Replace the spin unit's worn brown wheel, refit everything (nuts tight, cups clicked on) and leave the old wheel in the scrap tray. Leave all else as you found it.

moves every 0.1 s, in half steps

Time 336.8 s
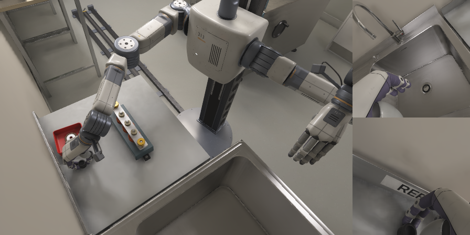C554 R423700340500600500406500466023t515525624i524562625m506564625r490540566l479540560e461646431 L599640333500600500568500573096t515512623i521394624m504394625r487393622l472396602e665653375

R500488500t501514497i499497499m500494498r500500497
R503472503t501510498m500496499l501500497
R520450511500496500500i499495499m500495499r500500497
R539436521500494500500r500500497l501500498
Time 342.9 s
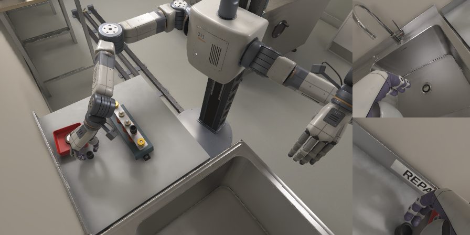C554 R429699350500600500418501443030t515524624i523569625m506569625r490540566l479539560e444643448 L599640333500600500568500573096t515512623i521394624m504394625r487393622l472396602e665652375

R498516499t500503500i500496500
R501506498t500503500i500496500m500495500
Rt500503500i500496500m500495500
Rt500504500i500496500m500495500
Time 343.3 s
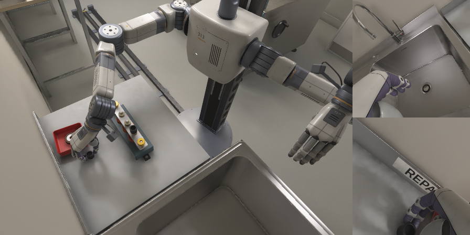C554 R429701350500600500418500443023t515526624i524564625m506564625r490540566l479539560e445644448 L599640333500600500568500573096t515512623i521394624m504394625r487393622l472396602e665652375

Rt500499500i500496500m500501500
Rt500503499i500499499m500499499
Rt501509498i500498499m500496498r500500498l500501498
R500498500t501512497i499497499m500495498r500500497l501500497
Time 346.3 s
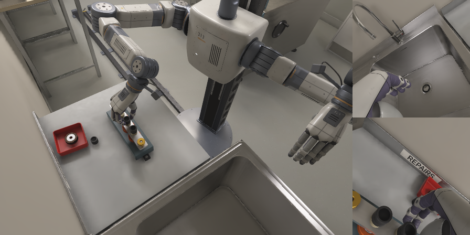C554 R463680377500600500418500443020t515528624i524563625m506562625r490543556l478542551e437630462 L599640333500600500568500573096t515512623i521394624m504394625r487393622l472396602e665652375

R500502500
hold
hold
R500502500t501510498i499495499m500495499
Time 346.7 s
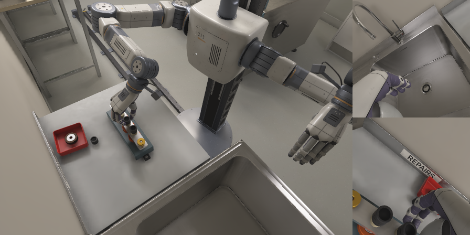C554 R463681377500600500418500443020t515528624i524563625m506562625r490543556l478542551e437630462 L599640333500600500568500573096t515512623i521394624m504394625r487393622l472396602e665652375

Rt500503499i500498499m500498499
Rt500499500i500501500m500501500
R500500500t500497500i500503500m500503500
R500490500t500496500i500505500m500505500
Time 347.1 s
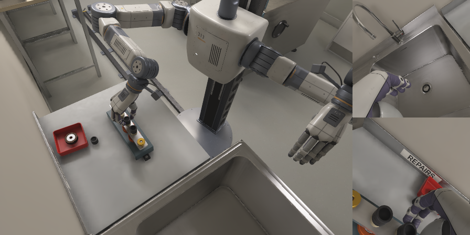C554 R463681377500600500418500443023t515526624i524564625m506564625r490543556l478542551e437630462 L599640333500600500568500573096t515512623i521394624m504394625r487393622l472396602e665653375

R498476499500502500500t500492500i500510500m500512500r500498504l500499504
R491460498500512500500t500495500i500508500m500509500l500499503
R484454495500522500500r500498507l501498506
R478464492500530500500r500500504l500500503
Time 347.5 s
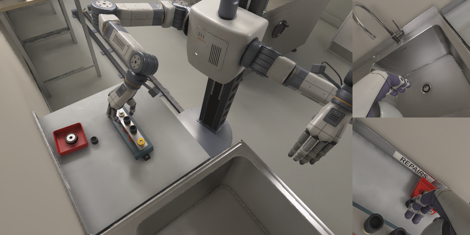C554 R461674377501600500413501450039t515520624i524574625m506574625r490541560l478540555e439626461 L599640333500600500568500573096t515512623i521394624m504394625r487393622l472396602e665653375

R475480490500534500500r500500504l500500503
R472494490502536501500l500500502
R471502492502536501500r500500502
R471508492500536500500r500500502
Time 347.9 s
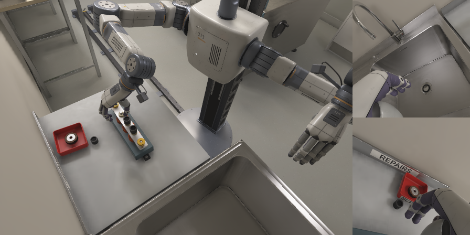C554 R455671375500600501404501473040t515519624i524574625m506574625r490541564l478540558e442625456 L599640333500600500568500573096t515512623i521394624m504394625r487393622l472396602e665652375

R472510490500538500500l501500501e519486477
R472514490500538500500r500499501e523476475
R472512490499536502500e523478475
R472516490499536502500l500499501e520494475
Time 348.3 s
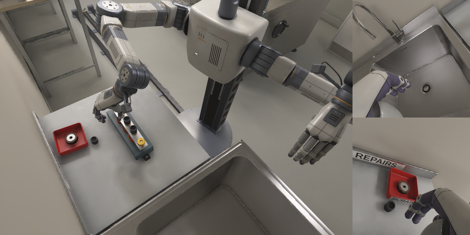C554 R449674373501600500400501500040t515519624i524574625m506574625r490540566l479540559e446622451 L599640333500600500568500573096t515512623i521394624m504394625r487393622l472396602e665652375

R471516492500536500500
R471518492500536500500
R472518490500536500500
R472518490502538501500
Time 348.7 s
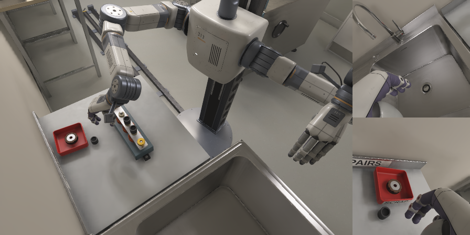C554 R443677371501600500404501527040t515519624i524574625m506574625r490540566l479539560e450624445 L599640333500600500568500573096t515512623i521394624m504394625r487393622l472396602e665652375

R473520491500538500500
R473522491500536500500
R472522490500536500500
R469526490500536500500
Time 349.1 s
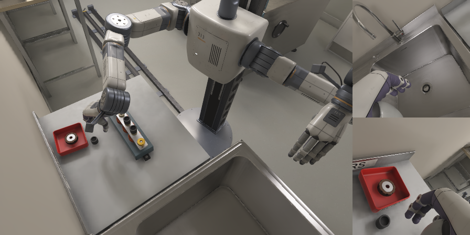C554 R437682369501600500414501552040t515519624i524574625m506574625r490540566l479539560e455629438 L599640333500600500568500573096t515512623i521394624m504394625r487393622l472396602e665652375

R472530490499536502500
R472536490500536503500
R473542491502534501500
R481544495500526500500
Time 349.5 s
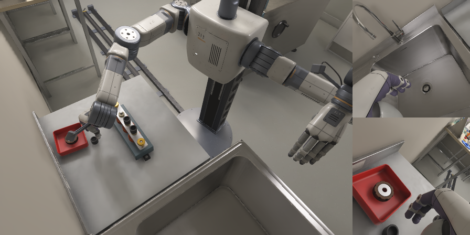C554 R431689367500600500431500572040t515519624i524574625m506574625r490540566l479539560e463637430 L599640333500600500568500573096t515512623i521394624m504394625r487393622l472396602e665652375

R488540498500516500500
R493524499
hold
R500500500499500502500
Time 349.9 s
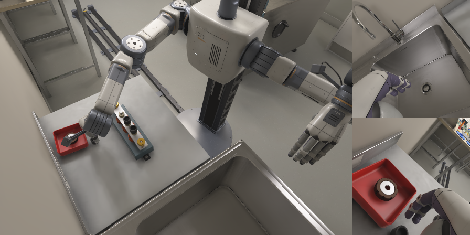C554 R430695367501600500436500577040t515519624i524574625m506574625r490540566l479539560e468641427 L599640333500600500568500573096t515512623i521394624m504394625r487393622l472396602e665652375

hold
hold
hold
R501510496t500505500i500496500m500495500
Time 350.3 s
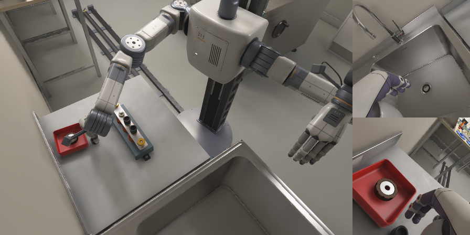C554 R430695367500600500436500577040t515519624i524574625m506574625r490540566l479539560e467641427 L599640333500600500568500573096t515512623i521394624m504394625r487393622l472396602e665652375

R501522493
R502528494i500496500m500495500
R500526497t500503500i500496500m500495500
R500516500t500503500i500496500m500495500
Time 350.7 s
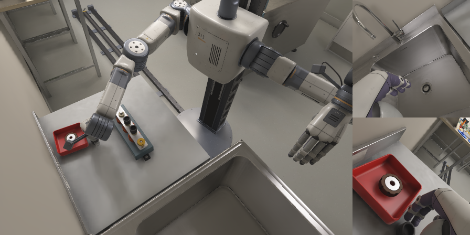C554 R430699366500600500436500577030t515524624i524570625m506569625r490540566l479539560e470644425 L599640333500600500568500573096t515512623i521394624m504394625r487393622l472396602e665652375

R500506500t500503500i500496500m500495500
Rt500503500i500496500m500495500
Rt500504500i500496500m500495500
Rt500499500i500495500m500500499
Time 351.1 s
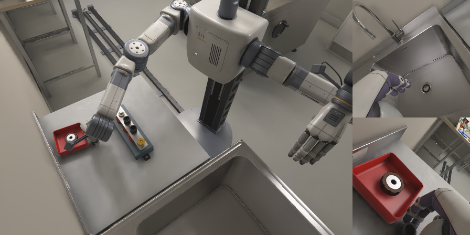C554 R430700366500600500436500577022t515526624i524564625m506563626r490540566l479539560e470645425 L599640333500600500568500573096t515512623i521394624m504394625r487393622l472396602e665652375

Rt500501500i499500500m500498499
Rt501508498i499498499m500496498r500500499l500501499
R500498500t501513497i499497498m500494498r500500497l501500497
R500488500t501510498i500497499m500496499l501500497
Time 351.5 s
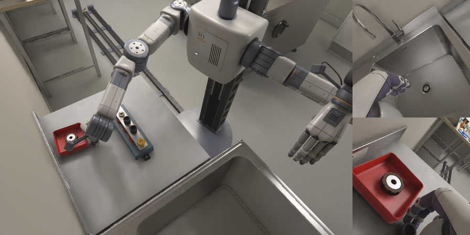C554 R430700366500600500436500577021t515527624i523564625m506562625r490540565l479539559e470645425 L599640333500600500568500573096t515512623i521394624m504394625r487393622l472396602e665652375

R502474501500498500500t500510498i500496499m500495499r500500497l501501497
R508460506500488500500m500495498r500500497l501500497
R514450511500476500500i499495499m500494498r500500497l500500498
R519452518500468500500r500500497l500500498e433460554
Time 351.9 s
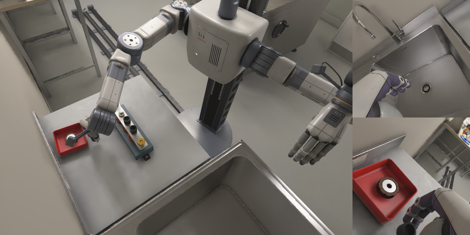C554 R432693367500600500430500571020t515528624i524564625m506562625r490540561l479539555e463638430 L599640333500600500568500573096t515512623i521394624m504394625r487393622l472396602e665652375

R522460520500464500500t500510497r500500497l500500498e440466555
R525470520501462498500t500512497i499495499l500501498
R523474519501460498500t501513496i499494498m500493497r500501498l500501498
R523480519501462498500i499493498
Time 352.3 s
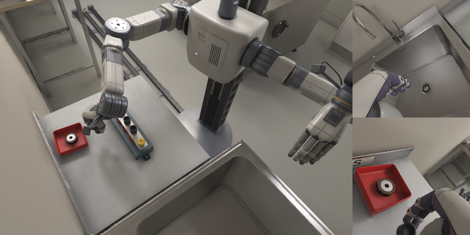C554 R436686371500600500413500549020t515528624i524564625m506562626r491540558l479540552e452632441 L599640333500600500568500573096t515512623i521394624m504394625r487393622l472396602e665652375

R523480519498462499500l500501499
R525482520500462500500r499501499l500501499e474468541
R523482519500460500500e480458540
R523484519501462498500e481466539
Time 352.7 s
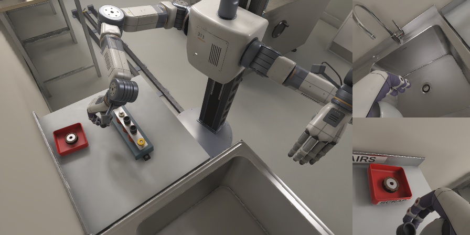C554 R441682375500600500403500523020t516528624i524564625m507562625r490541557l478541551e446625449 L599640333500600500568500573096t515512623i521394624m504394625r487393622l472396602e665652375

R523486519501462498500i499494498r500502499e480476540
R523486519500462500500
R522486520500462500500
R523486519501462498500
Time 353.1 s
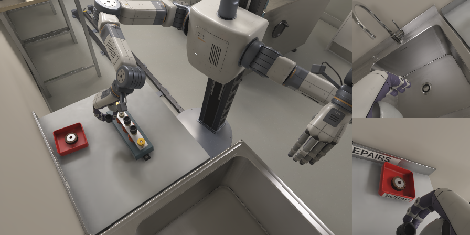C554 R446679379500600500400500495020t516528624i524563625m507562625r490543556l478541551e442620458 L599640333500600500568500573096t515512623i521394624m504394625r487393622l472396602e665652375

R523486519501460498500
R523488519498462499500
R523490519498462499500
R522492520500462500500
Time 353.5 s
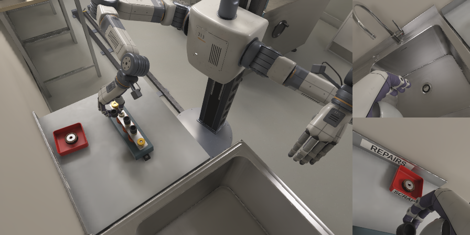C554 R451676383500600500405500468020t516528624i524564625m507562625r490543556l478541551e438619466 L599640333500600500568500573096t515512623i521394624m504394625r487393622l472396602e665652375

R522494520500462500500e481512539
R522502518500466500500
R517512514501472498500
R509510508501484498500
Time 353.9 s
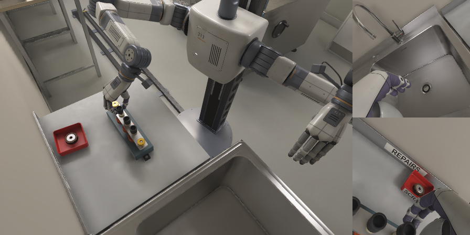C554 R455677387500600500416500445020t516528624i524563625m507562625r490543556l478541551e435621473 L599640333500600500568500573096t515512623i521394624m504394625r487393622l472396602e665653375

R503506503500494500500
Rt500513497
R500500500
hold
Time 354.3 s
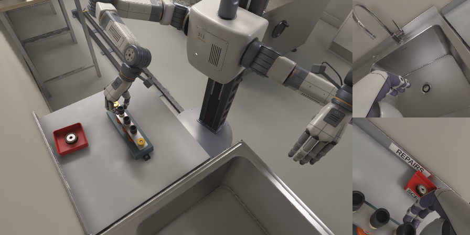C554 R456677387500600500418500443020t515528624i524563625m507562625r490543556l478541551e434621474 L599640333500600500568500573096t515512623i521394624m504394625r487393622l472396602e665653375

R499500502
R497504500
R496508502
R499510502
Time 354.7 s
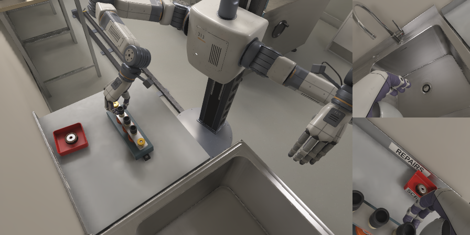C554 R455678387500600500418500443020t515528624i524563625m507562625r490543556l478541551e434622474 L599640333500600500568500573096t515512623i521394624m504394625r487393622l472396602e665653375

R499512502
R500512500
R500510500
hold
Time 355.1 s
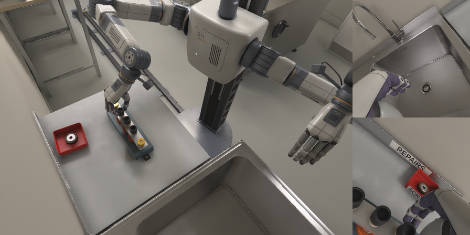C554 R455680388500600500418500443020t515528624i524563625m507562625r490543556l478541551e434623474 L599640333500600500568500573096t515512623i521394624m504394625r487393622l472396602e665652375

hold
Rt500512497i499495499m499495498
R500502500t500505499i500498499m500498499
Rt500499500i500501500m500501500
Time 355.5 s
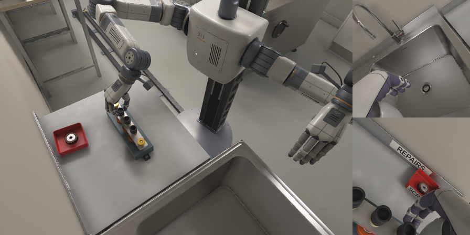C554 R455681388500600500418500443021t515527624i524564625m506562625r490543556l478541551e434623474 L599640333500600500568500573096t515512623i521394624m504394625r487393622l472396602e665653375

Rt500497500i500503500m501503500
R500492500t500495500i500505500m500505500
R500482500t500493500i500508500m500510500r500498504l500500502
R500472500t500496500i500505500m500508500r500499503l500499503
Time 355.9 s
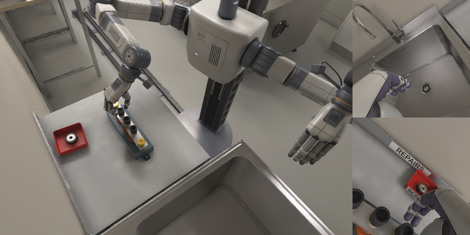C554 R455678388500600500418500443034t515521624i524571625m507570625r490542558l478541552e434622474 L599640333500600500568500573096t515512623i521394624m504394625r487393622l472396602e665653375

R500472500r500498507l501498506
R500480500m500501500
Rr500500504l500500503
Ri500501500r500500502l500500502
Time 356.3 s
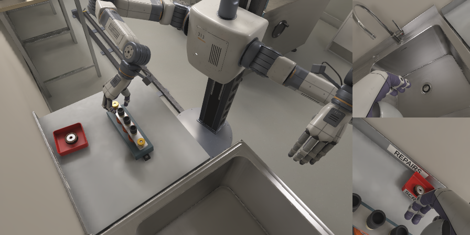C554 R455675388500600500418500443037t515521624i524572625m507573625r490541564l478540558e434621475 L599640333500600500568500573096t515512623i521394624m504394625r487393622l472396602e665653375

Rr500500502l500500502
hold
Rt500505500i500496500m500495500r500499502
hold
Rt500505500i500496500m500495500
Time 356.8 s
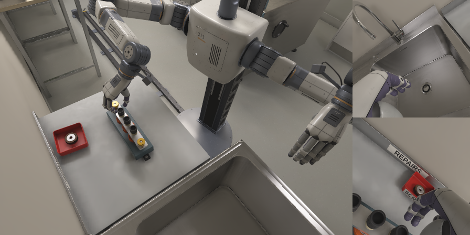C554 R455675388500600500418500443030t515524624i524570625m507569625r490540566l478539559e434621475 L599640333500600500568500573096t515512623i521394624m504394625r487393622l472396602e665653375

Rt500504500i500496500m500495500
Rt500504500i500496500m500495500
Rt500504500i500496500m500495500
Rt500504500i500496500m500495500
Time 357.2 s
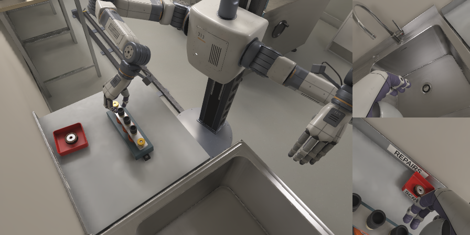C554 R455675388500600500418500443019t515529624i524564625m507562625r490540566l478540559e434621475 L599640333500600500568500573096t515512623i521394624m504394625r487393622l472396602e665652375

Rt500504500i500496500m500495500
Rt500504500i500496500m500495500
Rt500504500i500496500m500495500
Rt500504500i500496500m500495500
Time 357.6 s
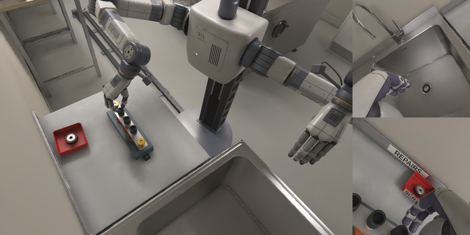C554 R455675388500600500418500443009t515534624i524559625m507556625r490540566l478540559e434621475 L599640333500600500568500573096t515512623i521394624m504394625r487393622l472396602e665653375

Rt500504500i500496500m500495500
Rt499504500i500495500m500495500
Rt499504500i500495500
Rt500504500i500495500
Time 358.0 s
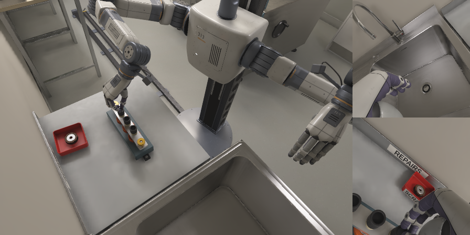C554 R455675388500600500418500443000t515539624i524554625m507551626r490540566l478540559e434621475 L599640333500600500568500573096t515512623i521394624m504394625r487393622l472396602e665653375

Rt500505500i500496500
R501504498t500504499i499498499m499498499r500501499
R503508500t501508497i499496498m499496497r500501498l500500499
R504514501i499497499m499496498r500500497l501500497
